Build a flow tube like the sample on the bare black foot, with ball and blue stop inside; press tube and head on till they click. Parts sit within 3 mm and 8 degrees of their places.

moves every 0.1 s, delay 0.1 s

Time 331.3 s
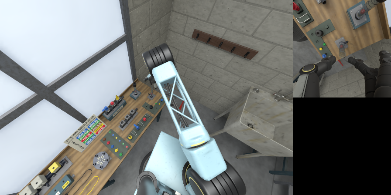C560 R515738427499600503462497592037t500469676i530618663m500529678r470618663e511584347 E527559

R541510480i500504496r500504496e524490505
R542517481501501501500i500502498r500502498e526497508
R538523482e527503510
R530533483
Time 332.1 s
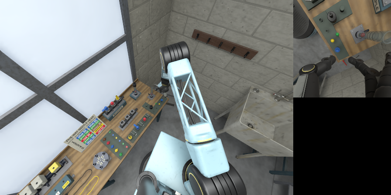C560 R538760413498600505462495593038t500468676i530625657m500529678r470625657e529592355 E527559

R505530492
R501516496
hold
R500499500
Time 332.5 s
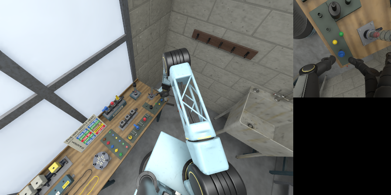C560 R540771410498600505462494593038t500468676i530625657m500529678r470625657e531598357 E527559

hold
hold
hold
R500506500t500503500m500497500
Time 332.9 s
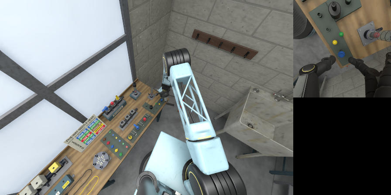C560 R540771411498600505463494593038t500468676i530625657m500529678r470625657e531598357 E527559

R500513500t500504500m500496500
R500517500t500504500m500496500
R501514500t500504500m500496500
R501509500t500504500m500496500
